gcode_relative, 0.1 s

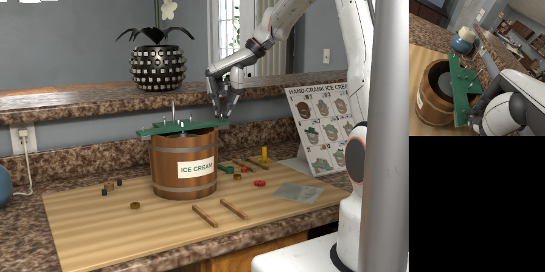R 676 -30 221, 4 9 -100, 57 81 10, 0, tips 21 53 177, 24 74 179, 9 64 89, -15 61 80, -31 59 73. Base. Camera -346 516 430, 88 -42 -24, -44 -90 -3

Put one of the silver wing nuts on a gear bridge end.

G91 G1 X0.0 Y0.0 Z0.0 A0.0 B0.0 C0.0 S0.4
M100 (thumb) -0.1 -2.6 0.0
M100 (index) -1.4 6.4 0.4
